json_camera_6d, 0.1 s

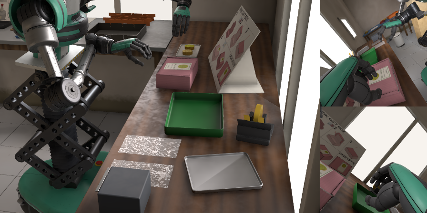R -61 -190 1602, 72 68 16, 67 -61 -41, 30, tips 15 24 125, 21 69 125, 4 69 125, -12 70 121, -28 72 109. L 70 -338 1840, -14 98 13, 8 -12 99, 30, tips 15 -24 124, 21 -69 125, 4 -69 125, -13 -70 122, -28 -72 110. Base. Camera 1481, -2 -89 -46
{"right": {"position": [-0.061, -0.190, 1.602], "rotation": [0.184, -0.402, 0.897, 0.673, -0.613, -0.413], "gripper": 0.030, "thumb": [0.015, 0.024, 0.125], "index": [0.021, 0.069, 0.125], "middle": [0.004, 0.069, 0.125], "ring": [-0.012, 0.070, 0.121], "little": [-0.028, 0.072, 0.109]}, "left": {"position": [0.070, -0.338, 1.840], "rotation": [-0.986, -0.154, 0.060, 0.079, -0.122, 0.989], "gripper": 0.030, "thumb": [0.015, -0.024, 0.124], "index": [0.021, -0.069, 0.125], "middle": [0.004, -0.069, 0.125], "ring": [-0.013, -0.070, 0.122], "little": [-0.028, -0.072, 0.110]}, "base": [0.000, 0.000, 0.000]}

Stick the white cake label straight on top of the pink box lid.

{"done": true}
